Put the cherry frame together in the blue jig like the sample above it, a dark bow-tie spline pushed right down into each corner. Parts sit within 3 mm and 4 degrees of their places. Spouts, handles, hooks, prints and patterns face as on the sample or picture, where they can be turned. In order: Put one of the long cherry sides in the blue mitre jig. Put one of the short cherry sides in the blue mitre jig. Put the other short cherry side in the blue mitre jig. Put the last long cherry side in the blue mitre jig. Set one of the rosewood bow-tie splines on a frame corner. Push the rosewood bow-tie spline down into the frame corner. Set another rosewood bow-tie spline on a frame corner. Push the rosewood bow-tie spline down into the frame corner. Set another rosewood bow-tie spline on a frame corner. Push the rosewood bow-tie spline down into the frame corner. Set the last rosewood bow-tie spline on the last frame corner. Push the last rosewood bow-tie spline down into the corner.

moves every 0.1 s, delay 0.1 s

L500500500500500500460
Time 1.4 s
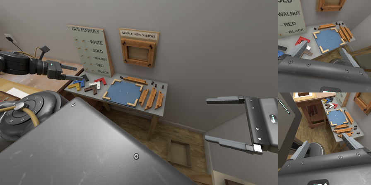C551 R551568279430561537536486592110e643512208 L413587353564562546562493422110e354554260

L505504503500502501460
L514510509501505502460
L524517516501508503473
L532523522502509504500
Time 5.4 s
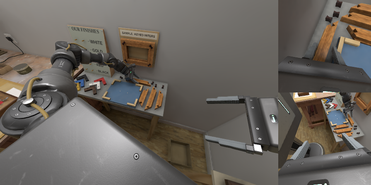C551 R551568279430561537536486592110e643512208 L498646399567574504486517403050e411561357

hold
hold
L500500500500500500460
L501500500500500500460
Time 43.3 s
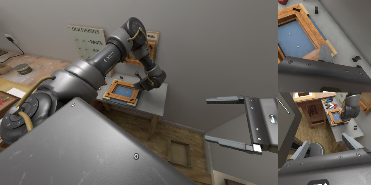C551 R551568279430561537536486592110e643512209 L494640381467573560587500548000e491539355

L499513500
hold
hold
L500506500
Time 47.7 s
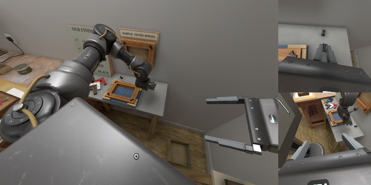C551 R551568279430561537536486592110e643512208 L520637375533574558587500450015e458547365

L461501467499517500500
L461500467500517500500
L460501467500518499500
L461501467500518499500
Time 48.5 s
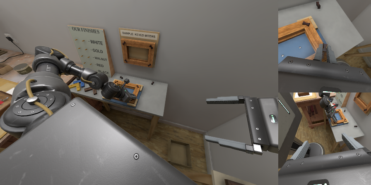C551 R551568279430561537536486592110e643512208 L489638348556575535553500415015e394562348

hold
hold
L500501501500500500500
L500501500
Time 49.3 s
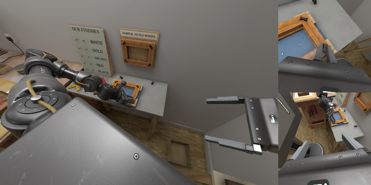C551 R551568279430561537536486592110e643512208 L486639346558575532548500412015e387562342

L500505500
L500505500
L500506500500500500500
hold
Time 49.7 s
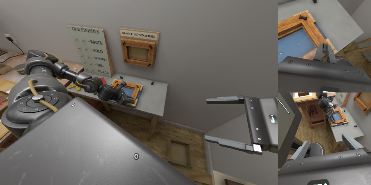C551 R551568279430561537536486592110e643512208 L486641346559574532548500412015e387563342

hold
Re498495499 L500500501500500500500
hold
hold
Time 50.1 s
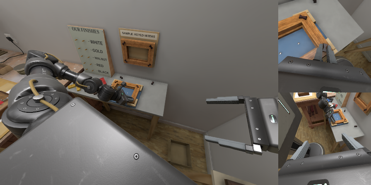C551 R551568279430561537536486592110e642511208 L486641346559574532548500412015e387564342

hold
hold
L501500500500500500511
hold
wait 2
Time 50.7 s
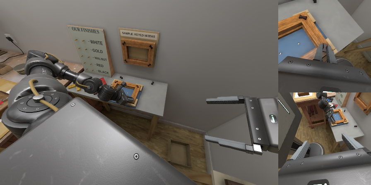C551 R551568279430561537536486592110e642511208 L486641346559574532548500412017e387564342

L500500500
hold
L500496500
L501487500
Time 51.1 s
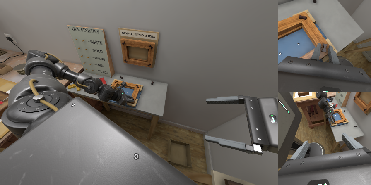C551 R551568279430561537536486592110e642511208 L486641346559574532548500412026e387564342

L502485501
L502490501
L502497500
hold
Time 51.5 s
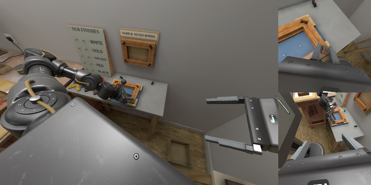C551 R551568279430561537536486592110e642511208 L487636346559574532548500412026e386561342

hold
L500500500500500500474
hold
hold
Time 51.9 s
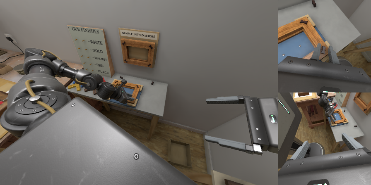C551 R551568279430561537536486592110e642511208 L487636346559574532548500412020e387562342

hold
hold
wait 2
L500503500
L500507500
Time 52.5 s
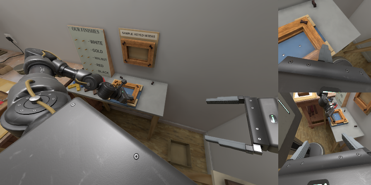C551 R551568279430561537536486592110e642511208 L487636346559574532548500412000e387562342

L500510500
L499514500
L499519501
L499521501
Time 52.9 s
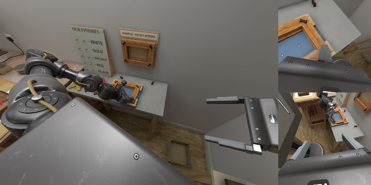C551 R551568279430561537536486592110e643511209 L488638347560573533548500412000e387563343

L499516500
hold
hold
hold
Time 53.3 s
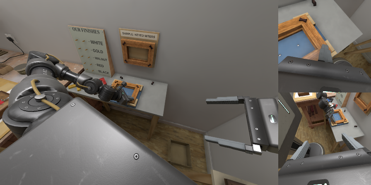C551 R551568279430561537536486592110e643511209 L488640347561572534548500412000e387565343

L499504500
L500496502498500503531
L507492509498496502500
L516491518499491501500
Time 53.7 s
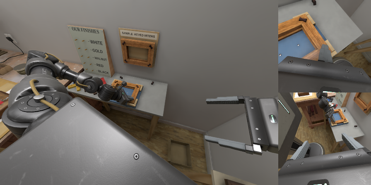C551 R551568279430561537536486592110e642511208 L487640347559574533548500412000e387564342

L526494528500488501500e541494530
L533497536500487500500e552491532
L536499541500486500500
L535500541500485501500
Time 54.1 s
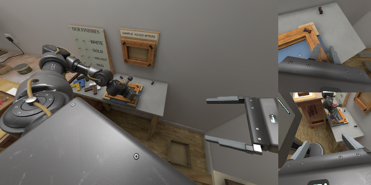C551 R551568279430561537536486592110e642511208 L497637358553574541561500421031e402561353

L535500540500485500500
L536501540501485500500
L535503539500485500500
L534504538500485500500e556496509
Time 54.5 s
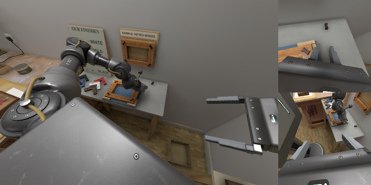C551 R551568279430561537536486592110e642510208 L512637375543574551576500436031e427558363

L528508532500487500500
L521511524500489500500
L511509513500493500500
hold
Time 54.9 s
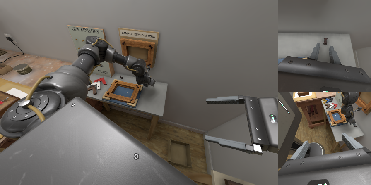C551 R551568279430561537536486592110e642511208 L524640389533574558587500451031e446558365

hold
hold
hold
hold
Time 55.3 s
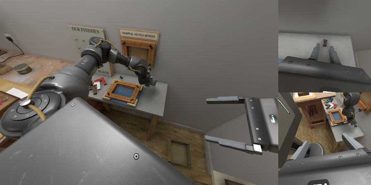C551 R551568279430561537536486592110e642511208 L526641390532574559588500453031e449559365

L504510508
L508519515500501500500
L508520515
L505515511
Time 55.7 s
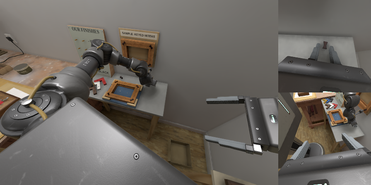C551 R551568279430561537536486592110e642511208 L527646394532574559588500453031e450562365

L503508506
hold
hold
L500499499500500500469
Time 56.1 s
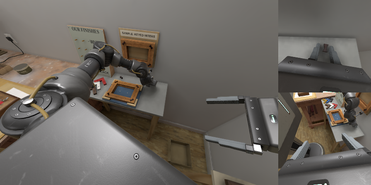C551 R551568279430561537536486592110e642511208 L529649396532574559588500452031e451564364

L500500500
hold
hold
hold
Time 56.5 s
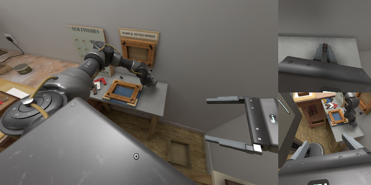C551 R551568279430561537536486592110e642511208 L529649396532574559588500452015e451564364

hold
L500498500
L500489500
L498479500500501500500
L488475499500503500500
L476476499500506500500e467479501
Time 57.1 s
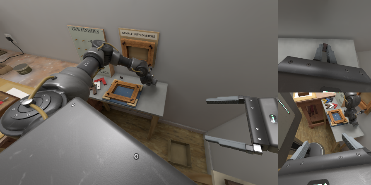C551 R551568279430561537536486592110e642511208 L528645396532574559588500452015e449562365

L462482498500509500500
L452488498500510500500
L447495498500511500500
L447497498500511500500
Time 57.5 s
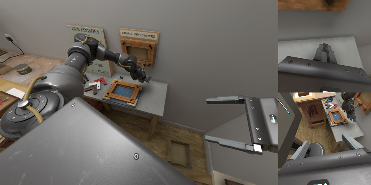C551 R551568279430561537536486592110e642511208 L514637396538574555582500442015e430555364

L448498498500510500500
L449499498500510500500
L448500498500511500500
L447500498500511500500
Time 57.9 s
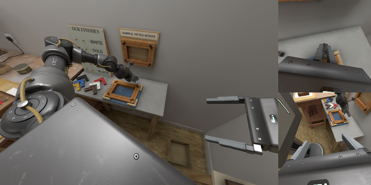C551 R551568279430561537536486592110e642511208 L492636395546574549572500431015e403555354

L447501498499511500500
L447502498499510500500
L448502498500510500500
L449503498500510500500
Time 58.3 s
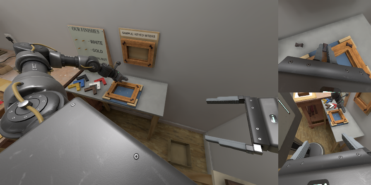C551 R551568279430561537536486592110e643511208 L470636394553574540560500420015e383555340

L457505498500510500500
L469507499500508500500
L483505500
hold
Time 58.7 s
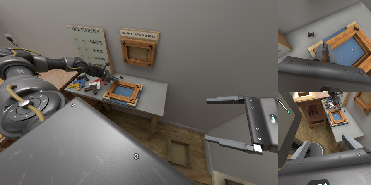C551 R551568279430561537536486592110e643511208 L451638393559574533549500413015e374555330

hold
hold
L500500499
L499501500500498500500
